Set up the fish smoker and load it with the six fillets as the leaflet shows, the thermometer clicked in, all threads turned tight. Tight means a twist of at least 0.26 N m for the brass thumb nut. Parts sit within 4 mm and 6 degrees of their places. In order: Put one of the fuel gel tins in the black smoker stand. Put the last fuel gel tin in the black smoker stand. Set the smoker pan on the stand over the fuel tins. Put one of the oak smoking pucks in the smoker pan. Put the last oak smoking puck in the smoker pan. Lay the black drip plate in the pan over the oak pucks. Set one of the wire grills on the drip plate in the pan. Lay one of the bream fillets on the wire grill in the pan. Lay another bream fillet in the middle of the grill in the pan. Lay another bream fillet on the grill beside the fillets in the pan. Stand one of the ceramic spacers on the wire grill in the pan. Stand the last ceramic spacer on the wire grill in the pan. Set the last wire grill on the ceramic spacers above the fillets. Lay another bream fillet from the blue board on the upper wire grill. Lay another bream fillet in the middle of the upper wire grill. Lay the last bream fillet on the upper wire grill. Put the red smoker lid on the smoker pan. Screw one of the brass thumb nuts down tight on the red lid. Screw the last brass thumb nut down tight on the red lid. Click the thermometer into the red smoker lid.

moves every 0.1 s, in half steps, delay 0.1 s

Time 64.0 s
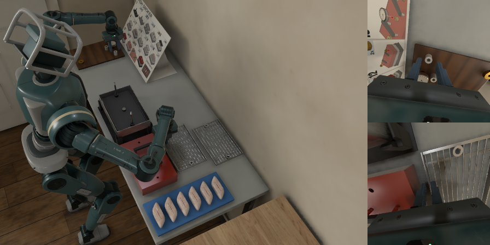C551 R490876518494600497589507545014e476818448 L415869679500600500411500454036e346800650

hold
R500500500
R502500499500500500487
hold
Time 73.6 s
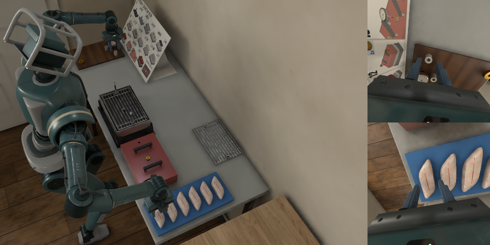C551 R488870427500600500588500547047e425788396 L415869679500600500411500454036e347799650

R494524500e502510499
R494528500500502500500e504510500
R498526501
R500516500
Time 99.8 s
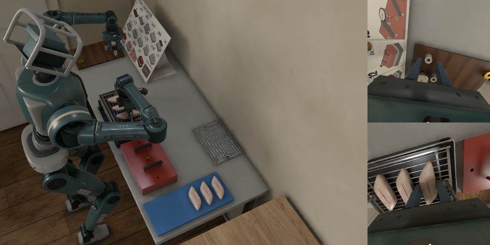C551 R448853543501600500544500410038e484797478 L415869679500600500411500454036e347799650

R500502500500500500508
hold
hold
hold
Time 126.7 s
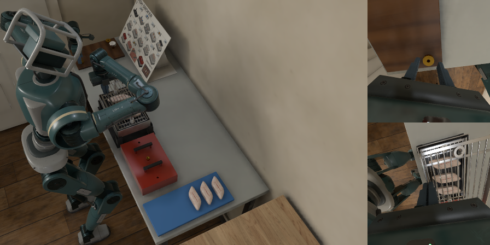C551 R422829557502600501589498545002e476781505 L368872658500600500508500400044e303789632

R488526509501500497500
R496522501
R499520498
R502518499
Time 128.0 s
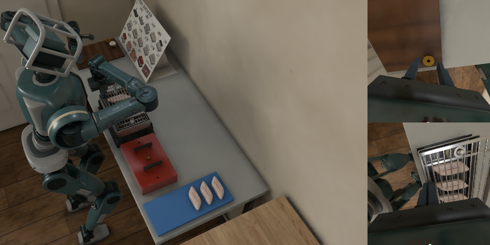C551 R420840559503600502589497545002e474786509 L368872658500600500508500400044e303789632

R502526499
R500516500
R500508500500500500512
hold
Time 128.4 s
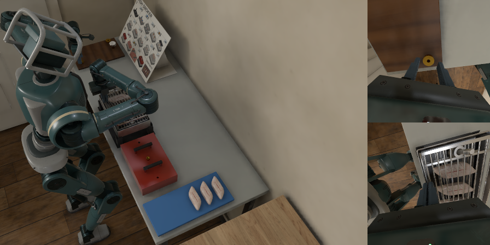C551 R420846559502600501589498545002e475789509 L368872658500600500508500400044e303789632

hold
hold
hold
hold
R499474498 L500490500500492500500
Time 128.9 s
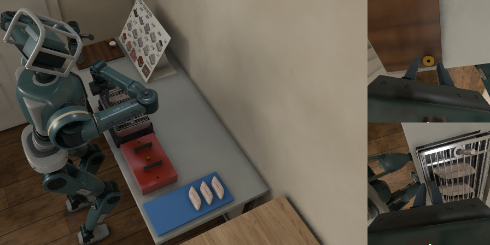C551 R420846559502600501589498545014e475789509 L368872658500600500508500400044e303789632

R503446497 L500482500500484500500
R517428483 L500486500500474500500
R532422467498500501536 L500492500500468500500e497506497
R551438447e526468428 L500496500500464500500
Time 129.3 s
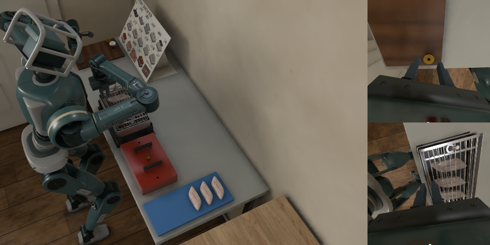C551 R422834556502600501589498545014e475784507 L368869658500600500523500403044e303788631

R564464431 L500498500500464500500
R572490424 L502500499500464500500
R574508423 L502502499500464500500e495508498
R574518423 L500504500500466500500
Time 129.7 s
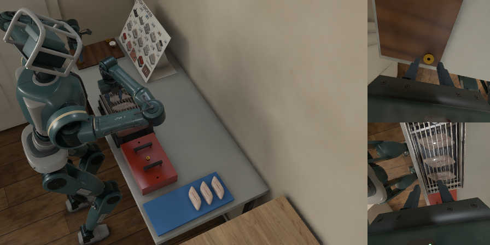C551 R436827541501600501589498545049e482781487 L369869658500600500549500413044e303788631

R572524424 L498506501500470500500
R572528424 L499512498500478500500
R570530425 L500516500500486500500
R571530427e473516388 L500510500500492500500
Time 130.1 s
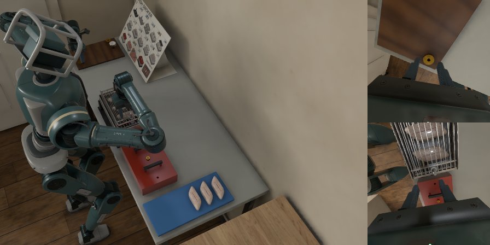C551 R452833524501600500589499545050e483788460 L368871658500600500566500425044e303789631

R573530426
R573530426
R572530424
R570530425
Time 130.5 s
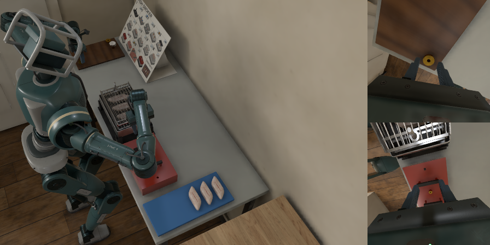C551 R468840508501600500589499545050e476792436 L368872658500600500568500426044e303790632

R570530425
R573530426
R573530426
R571530427499498498500
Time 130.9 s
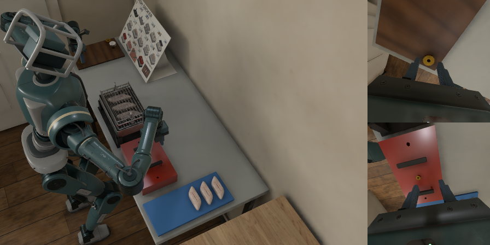C551 R484846491500600501589499545050e465795420 L368872658500600500567500426044e303790631

R570530425
R570530425
R570530425
R572530424e490496491
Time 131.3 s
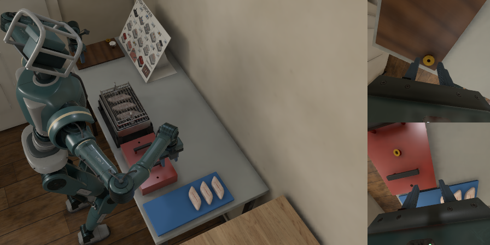C551 R499853475501600501589499545050e458795413 L368872658500600500567500426044e303790631

R573530426e497496497
R571532427500500500500
R569536427
R565538433
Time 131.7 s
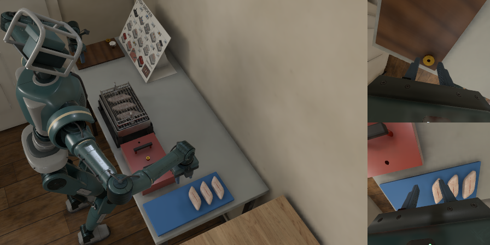C551 R515860458500600501589500545050e456795412 L368872658500600500567500426044e303789632

R556542443
R537540463
R519534482
R506518493
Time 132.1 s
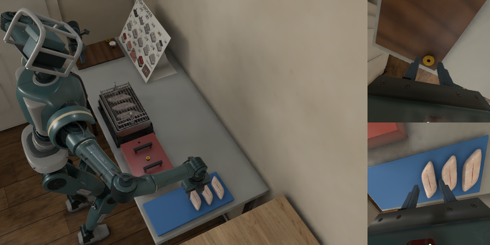C551 R525869447500600501589500545050e459798415 L369872658500600500567500426044e303789632

R502506499
hold
hold
R499500503498500501500
hold
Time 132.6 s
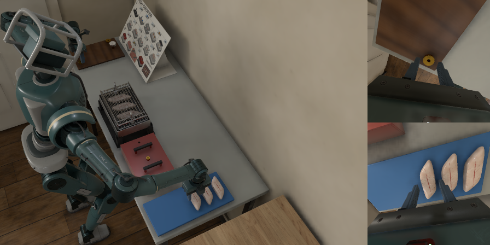C551 R526870447500600501589499545050e460798415 L368872658500600500567500426044e303789632

R500504500500498500497
R500512500500498500496
R498522501
R498530501
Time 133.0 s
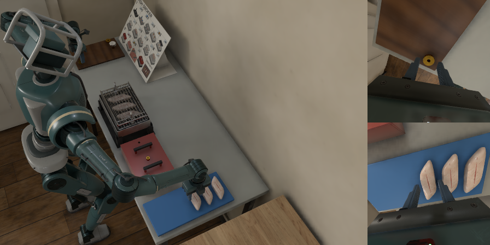C551 R526872447500600500589500546046e460799416 L368872658500600500567500426044e303789632

R499526498
hold
R500502500
R501500502500500500497
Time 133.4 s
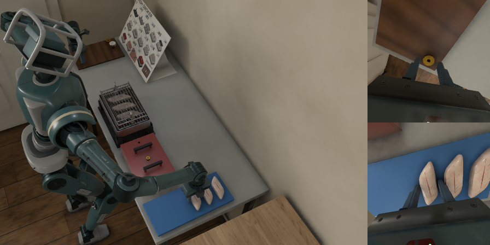C551 R526876447500600500589500546046e461800416 L369872658500600500567500426044e303789632

hold
hold
R500500500500500500497
hold
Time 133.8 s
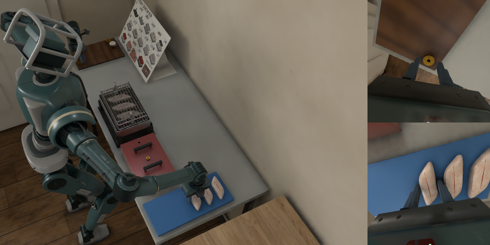C551 R526876447500600500589500546043e461800416 L368872658500600500567500426044e303789632

R500500500500500500497
hold
hold
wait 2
R498474501
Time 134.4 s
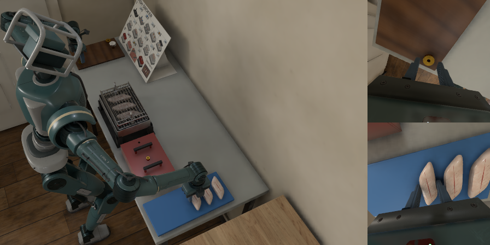C551 R526876447500600500589500546039e461800416 L368872658500600500567500426044e303789632

R496446506500502500500
R485424523500510500500
R471416543500516500500
R456424559500522500500
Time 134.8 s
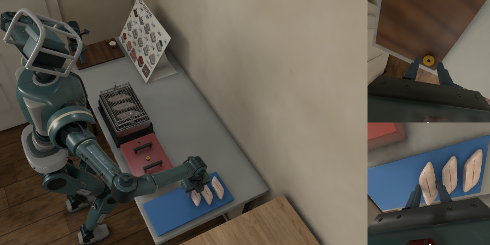C551 R524866449500600500590500543039e459797414 L368872658500600500567500426044e303789632

R448438571500526500500
R444450579500528500500
R441460582500530500500e509490507
R438468585501532502500e516490513 Le499502498
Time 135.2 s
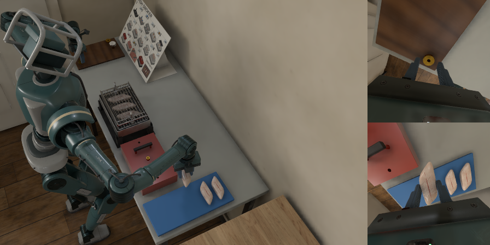C551 R513852464501600500597500526039e458795413 L368872658500600500567500426044e303789632

R438472585503532501500
R438474585501532502500
R437474588501532502500
R437476588502532499500
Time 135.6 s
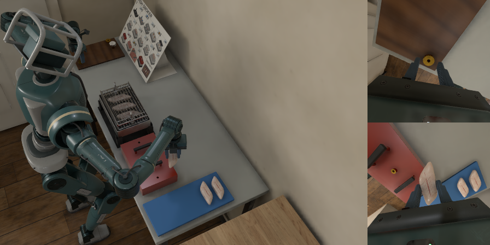C551 R499845482500600500600500502039e463794418 L369872658500600500567500426044e303790632

R436476586502532499500
R436476586501532502500e544492560
R436476586501532502500e546488570
R436476586501532502500e543486576 Le500498500
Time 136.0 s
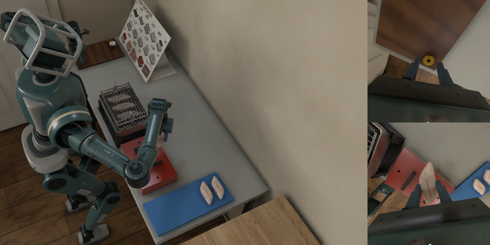C551 R485840502501600500598499478039e472793429 L368871658500600500567500426044e303789632

R436476586501532502500e540488585
R437476588500534500500e538486595
R438476585500534500500e530480598
R436474586503532501500
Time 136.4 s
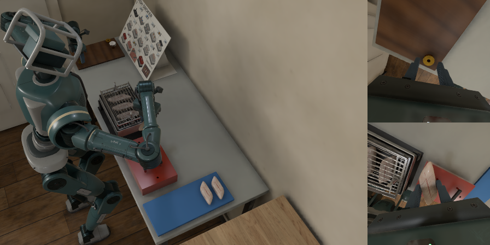C551 R471835521501600499589499455039e481790448 L369872658500600500567500426044e303789632

R436476586503532501500
R438476585500532500500
R438476585500532500500
R436478586501532502500
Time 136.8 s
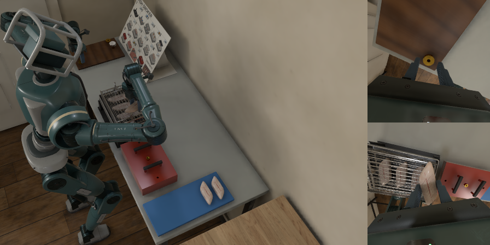C551 R457829540501600499576499435039e484785471 L369872658500600500567500426044e303789632

R436480586501532502500
R436492586500532500500
R439508583502532499500
R449534570502526499500
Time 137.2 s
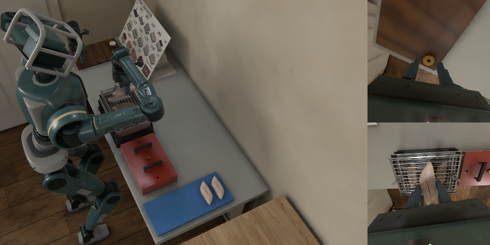C551 R443826559501600499558499418039e480780495 L369872658500600500567500426044e303789632

R463556550501518502500 L500500500
R482558526501510502500
R495546508
R500526500502500499500
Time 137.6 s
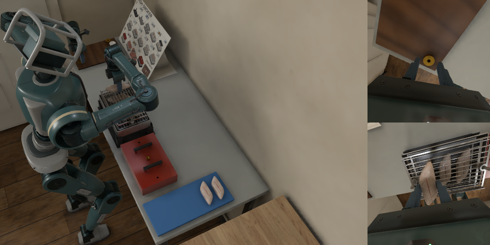C551 R435835570500600499545499411039e475784508 L368872658500600500567500426044e303789632

hold
hold
hold
R500514500
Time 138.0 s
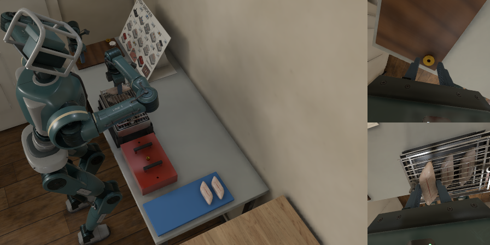C551 R435839570501600500545499411039e475786508 L368872658500600500567500426044e303789632

R500530500500502500500
R500534500
R500526500
R500516500
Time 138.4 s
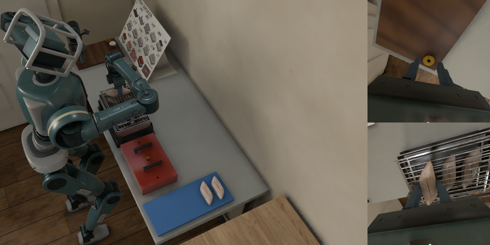C551 R435844570501600500544499410039e475788508 L368872658500600500567500426044e303789632

R500506500500500500508
hold
hold
hold
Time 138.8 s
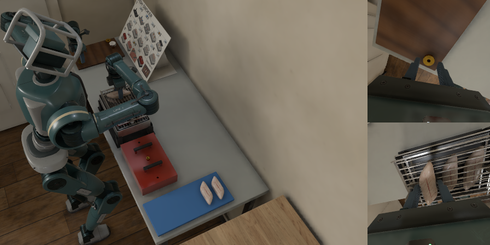C551 R435846570501600499544499410047e475789508 L368872658500600500567500426044e303789632

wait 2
R505476496500498500500 L500490500500496500500
R514452486500494500500 L500482500500490500500
R537452461502484499500 L500484500500482500500
R559468435500476500500 L500492500500476500500
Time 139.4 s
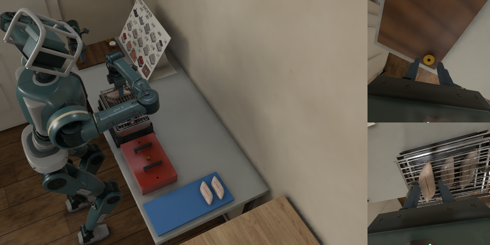C551 R436841569501600500546499411047e476787506 L368870658500600500570500429044e303789631

R571486420500470500500 L502500499500474500500
R572500418500468500500 L500506500500478500500
R572512420500468500500 L500514500500484500500
R572518420498468501500 L500516500500490500500
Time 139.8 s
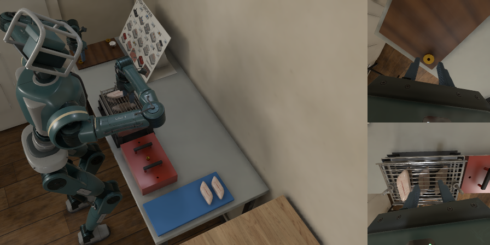C551 R450837553500600500564500423047e483786486 L368869658500600500582500442044e303789631

R572520420497468499500 L500510500
R572522420499468498500 L500504500
R571524420500468500500e488512400
R571524420500468500500e481508404 Le497504499
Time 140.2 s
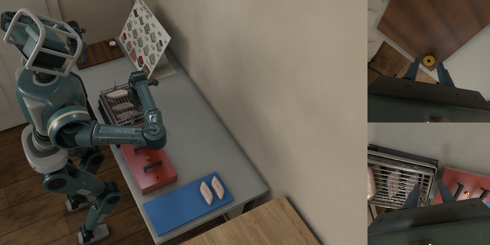C551 R466841535500600500580500441047e484790463 L368872658500600500584500446044e303789632

R572522420499468498500
R572522420499468498500
R572522420499468498500
R572524420497468499500
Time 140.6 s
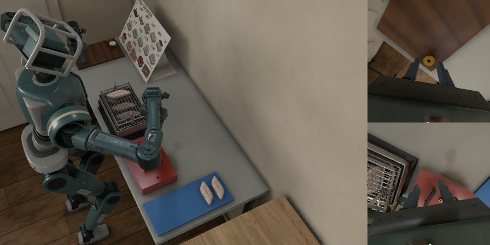C551 R482846517500600501592500462047e479792442 L368872658500600500584500446044e303790632

R572522420497468499500
R571522420500468500500
R571522420500468500500
R572522420499468498500
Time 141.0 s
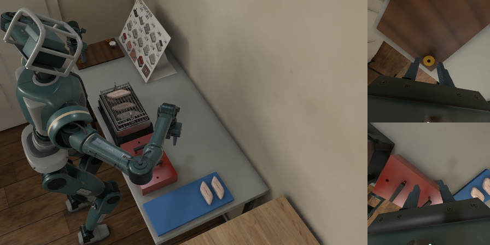C551 R498851499500600500599500485047e472794429 L369872658500600500584500446044e303790632

R571524420499468498500
R572524420500468500500e487498482
R571522420498468501500
R571522420499468498500
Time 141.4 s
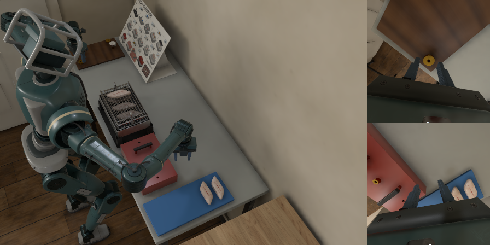C551 R514856482500600500600500509047e468795423 L368872658500600500584500446044e303790632

R571526420499468498500
R571528420500468500500
R564532427498470501500
R557536436499472498500
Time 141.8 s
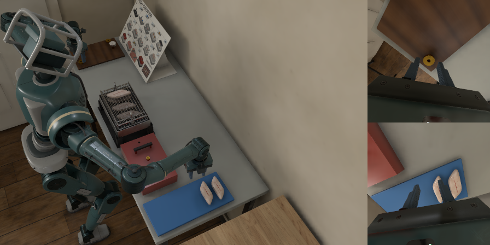C551 R529862464499600501595500532047e468797423 L368872658500600500584500446044e303790632

R540536457499480498500
R521532477499490498500
R508520493
hold
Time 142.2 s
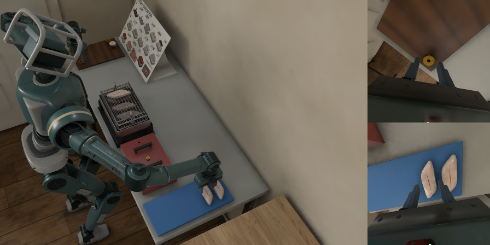C551 R538869453500600500589500546047e470799427 L369872658500600500584500446044e303790632

hold
hold
R500512500
R498524501
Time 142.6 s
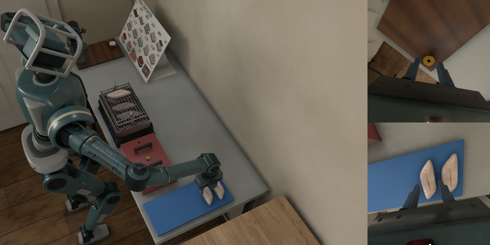C551 R539870453500600500589500546047e470800427 L368872658500600500584500446044e303790632

R499528503
R501524502
R500516500
hold
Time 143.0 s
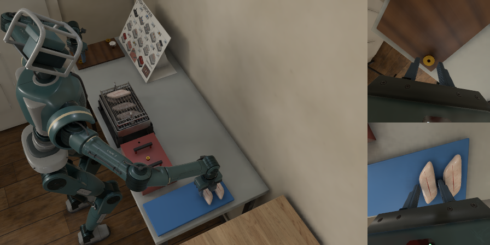C551 R539875453500600500589500546047e471802428 L369872658500600500584500446044e303790632

hold
R500500500500500500497
hold
hold
R498500501500500500496
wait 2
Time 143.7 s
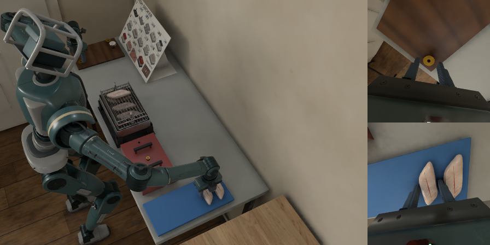C551 R539876453500600500589500546045e471802428 L369872658500600500584500446044e303790632

R502500499500500500497
hold
R500498500501500502497
hold
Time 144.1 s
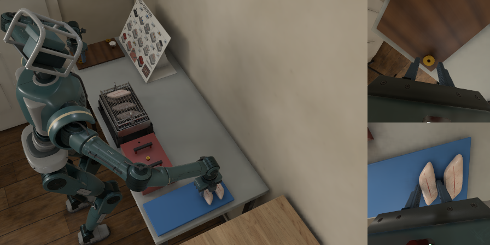C551 R539876453500600500589500546040e471802428 L369872658500600500584500446044e303790632

R501500502500500500500
hold
hold
hold
